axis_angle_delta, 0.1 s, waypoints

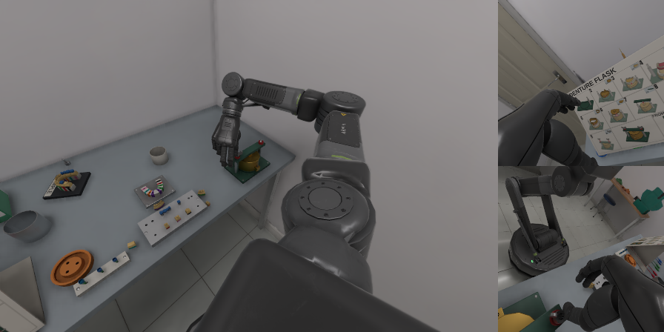R 336 -460 879, -1 0 -100, -30 95 0, 39, tips 25 24 123, 24 78 125, 6 78 125, -10 40 66, -21 39 60. L 396 362 1065, 34 0 -94, -94 0 -34, 96, tips 15 12 123, 21 -106 124, 4 -106 125, -13 -107 122, -28 -104 102. Base. Head -60 43. Camera 80 -72 1318, 30 -63 -71, -86 -50 9

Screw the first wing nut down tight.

right position: 0.7 -1.2 -0.1; rotation: 0.61 -0.75 0.25 0.6; gripper: 4.0; thumb: -1.3 -0.2 0.1; index: 0.0 0.0 0.0; middle: 0.0 0.0 0.0; ring: 0.0 0.0 -0.1; little: 0.0 0.0 0.0
left position: 0.1 0.0 0.0; rotation: -0.73 0.65 -0.22 0.6
base: 0.1 -0.1 0.0
